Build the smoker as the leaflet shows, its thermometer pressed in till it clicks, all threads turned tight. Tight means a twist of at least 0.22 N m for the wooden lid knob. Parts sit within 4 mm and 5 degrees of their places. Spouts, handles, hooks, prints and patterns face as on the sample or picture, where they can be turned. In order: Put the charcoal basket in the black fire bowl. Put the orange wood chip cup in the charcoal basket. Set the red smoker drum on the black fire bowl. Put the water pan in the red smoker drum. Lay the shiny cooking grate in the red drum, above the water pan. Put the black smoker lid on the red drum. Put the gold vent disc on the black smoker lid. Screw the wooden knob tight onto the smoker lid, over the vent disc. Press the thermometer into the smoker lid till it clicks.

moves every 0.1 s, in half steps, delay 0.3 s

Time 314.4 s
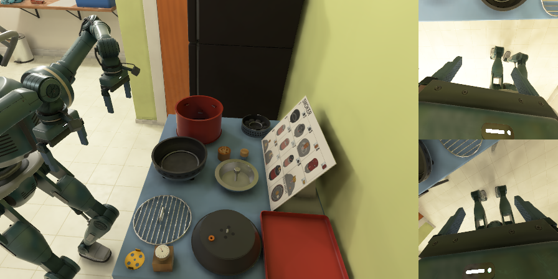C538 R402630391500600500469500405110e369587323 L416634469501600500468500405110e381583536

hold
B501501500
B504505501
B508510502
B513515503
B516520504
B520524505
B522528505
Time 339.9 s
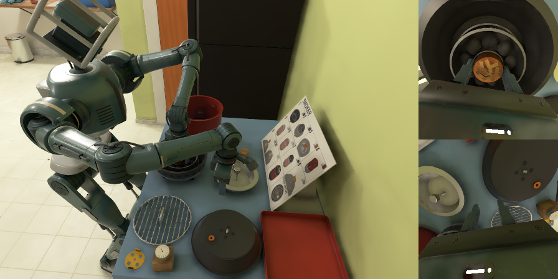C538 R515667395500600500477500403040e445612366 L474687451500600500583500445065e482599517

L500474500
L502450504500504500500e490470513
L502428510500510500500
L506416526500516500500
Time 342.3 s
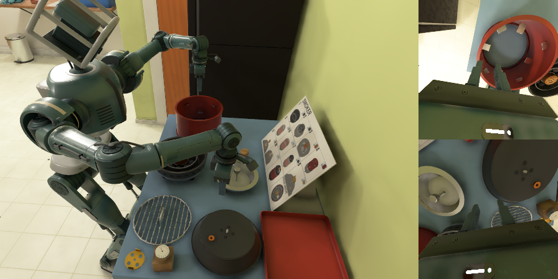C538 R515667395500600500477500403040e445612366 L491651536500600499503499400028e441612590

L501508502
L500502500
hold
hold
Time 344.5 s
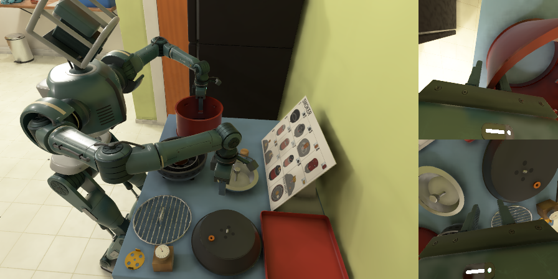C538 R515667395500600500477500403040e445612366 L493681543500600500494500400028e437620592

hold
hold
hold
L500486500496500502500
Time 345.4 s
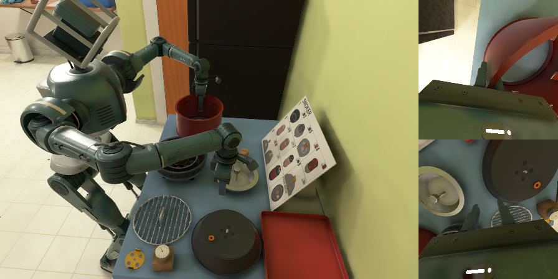C538 R515667395500600500477500403040e445612366 L493678543500600498494498400009e436620593

L486408441
L481424423
L475440411e543460473
L473454405e544452466
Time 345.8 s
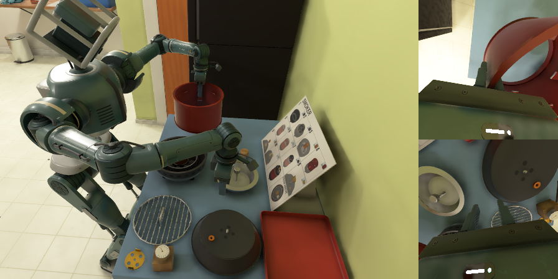C538 R515667395500600500477500403040e445612366 L492658537499600495494495400009e438617592

L473470399
L471482395
L470490393494502500500
L472492392e552460439
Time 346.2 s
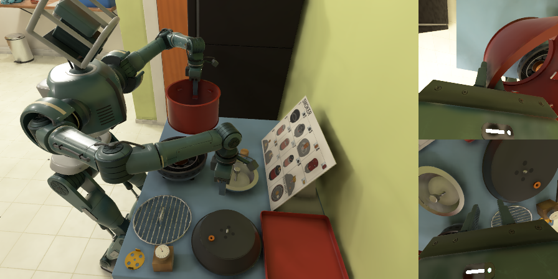C538 R515667395500600500477500403040e445612366 L486647518500600495494495400009e448608585

L472500392e549462432
L473510399e545472431
L479524418e538488441
L485534439e528500458
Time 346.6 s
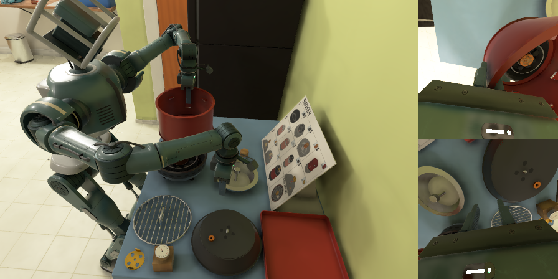C538 R515667395500600500477500403040e445612366 L480646495500600496493496400009e461598572

L492532466e515510483
L497522488e505514502
L501510497e498510512
L502502499
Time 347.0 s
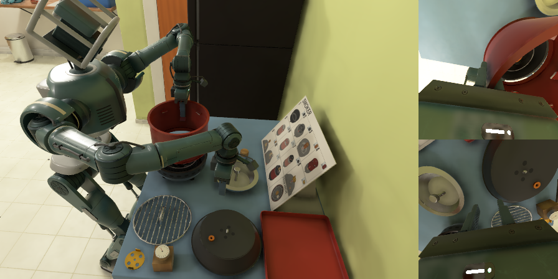C538 R515667395500600500477500403040e445612366 L476651480500600496493496400009e471593557

hold
L501496497491500499500
hold
L499494498492500501500
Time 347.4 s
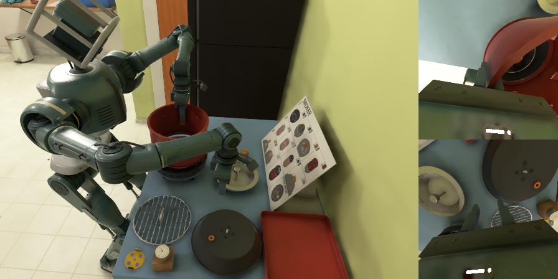C538 R515667395500600500477500403040e445612366 L476655478499600495493495400009e472594556

L499494498492500501500
hold
L499496498
L498506494
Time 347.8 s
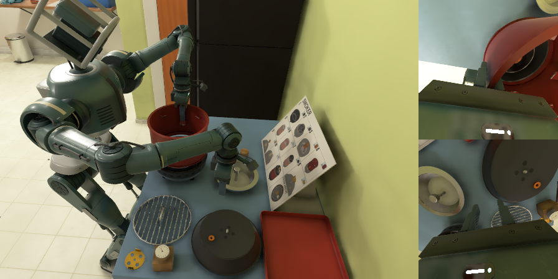C538 R515667395500600500477500403040e445612366 L476655478499600494493494400009e471595556

L497518493491502499500
L496526495
L497524499
L499518498
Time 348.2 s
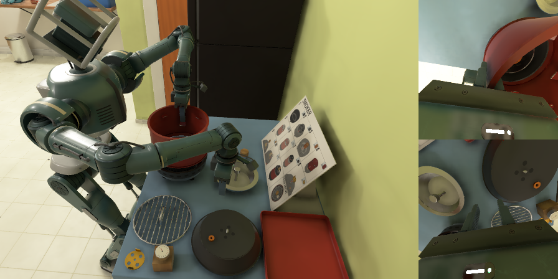C538 R515667395500600500477500403040e445612366 L476657478500600493493493400009e472595556

L498510496
L499502498
hold
hold
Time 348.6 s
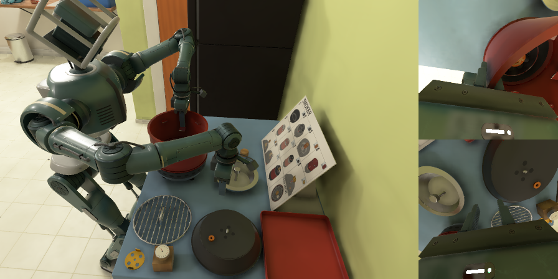C538 R515667395500600500477500403040e445612366 L475663478500600492492492401009e473598556

L500496500
hold
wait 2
L500494500
hold
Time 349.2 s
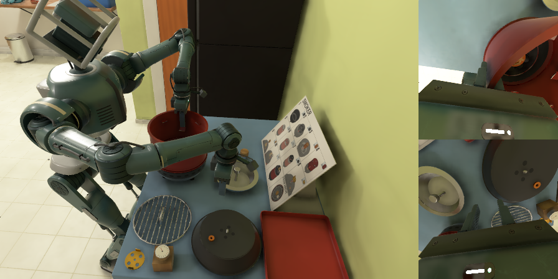C538 R515667395500600500477500403040e445612366 L475663478500600492492492401009e473599557

hold
hold
L499500498500500500519
hold
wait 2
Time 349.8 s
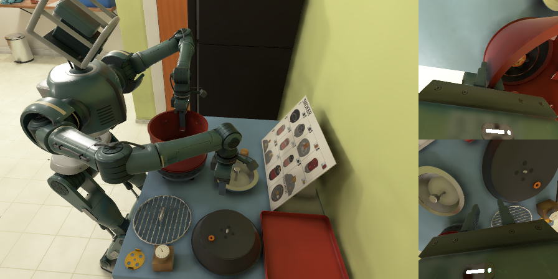C538 R515667395500600500477500403040e445612366 L475663478500600492492492401009e473599557

R501496502 L500496500
R503482507499500498500 L499480498
R511470521498500496500 L501460497
R525472550498500494500 L502432499
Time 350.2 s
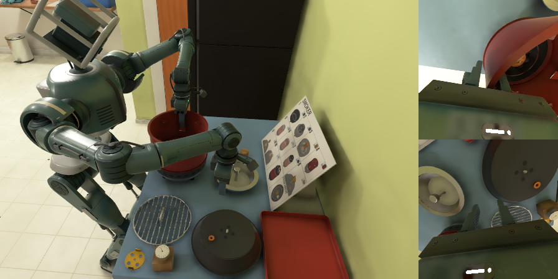C538 R515667395500600500477500403040e445612366 L475663478500600492492492401028e473598556

R539486577498500494500 L505412502500498500500
R546504594497500493500 L521408513500488500500e479464507
R547518597498500490500 L541418524503478501500e479470511
R543530597498500490500 L562448539503470503500e485488515
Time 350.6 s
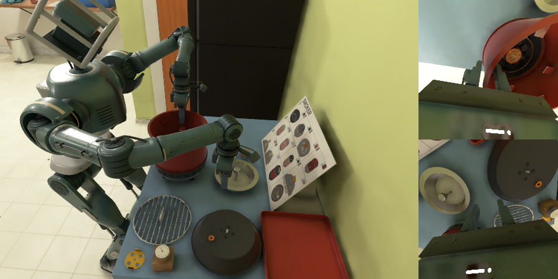C538 R517663398502600500477500403040e447610370 L475656477500600492492492401028e472595557

R539538592498500490500 L578478547503464503500
R526548578497500493500 L582496550504462500500
R511552558498500494500 L579504549504462500526
R501542532500500496500 L578508547504462500500
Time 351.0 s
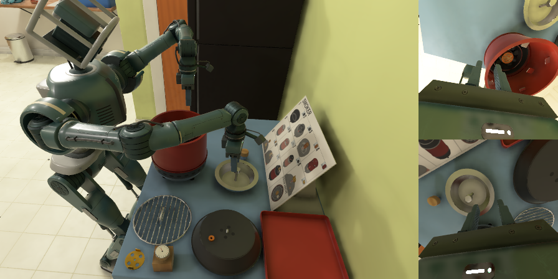C538 R527665421508600498476500403040e455612389 L484637483500600493507493401028e468590559

R495526513500500496500 L578510547504462500500
R495514504 L581512548504462500500
R498506501 L579512549504464500500e507502491
R500502500 L579512549504466500500
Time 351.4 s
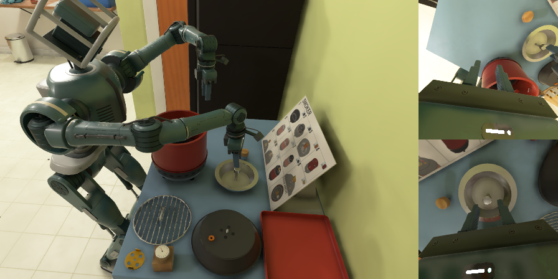C538 R530675435513599496476499403040e458617399 L501637494500600496536496407039e467593562

L575510544504470498500
L555510533502478499500
L535506520502488499500
L516502508502494499500
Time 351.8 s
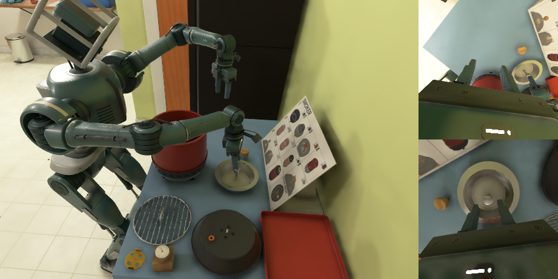C538 R530678435514599496476500403040e458618398 L519639505500600499560499420054e469594560

L505500502
hold
hold
hold
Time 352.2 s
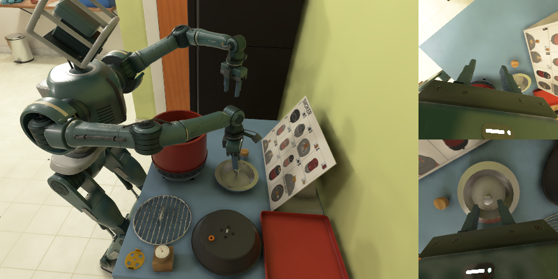C538 R530677435514599496476500403040e458618398 L528641510500600500569500427054e471595558

hold
R499500498 L499500498
hold
L499500498
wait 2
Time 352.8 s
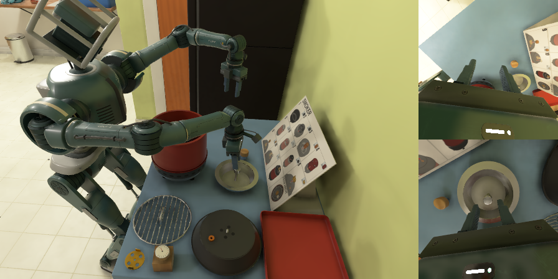C538 R530677435514599496476500403040e458618398 L528641510500600500569500428054e471595558

R503514501
R505530502
R505542502
R506546500
R506538498
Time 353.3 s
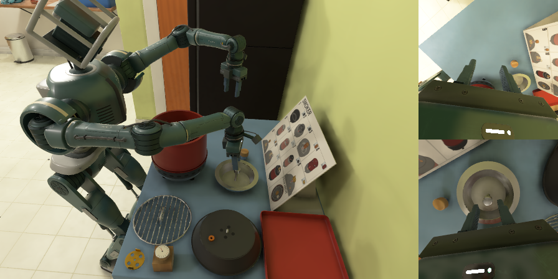C538 R530679435514599496476500403040e458619398 L528641510500600500569500428054e471595558

R504526498
R502512499
hold
hold
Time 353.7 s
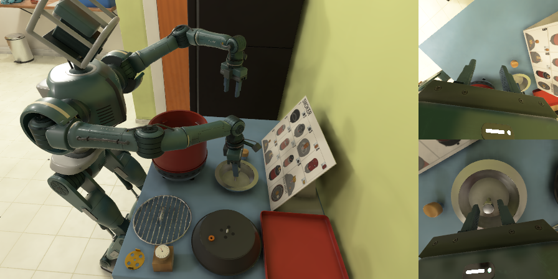C538 R531688435514599496476500403040e458624401 L528641510500600500569500428054e471595558

R500500500500500500460
hold
hold
hold
hold
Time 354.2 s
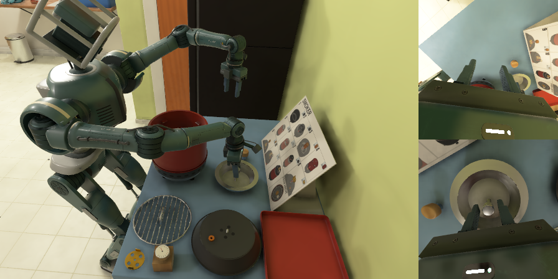C538 R531689435514599496476500403040e458625401 L528641510500600500569500428054e471595558

hold
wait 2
R500482500
R502462499
R504434498
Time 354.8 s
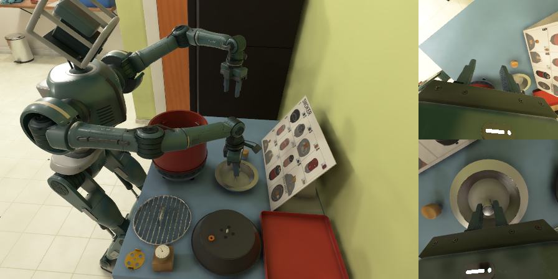C538 R531689435514599496476500403023e458625401 L528641510500600500569500428054e471595558

R506412500
R507400497
R506396500
R500394500
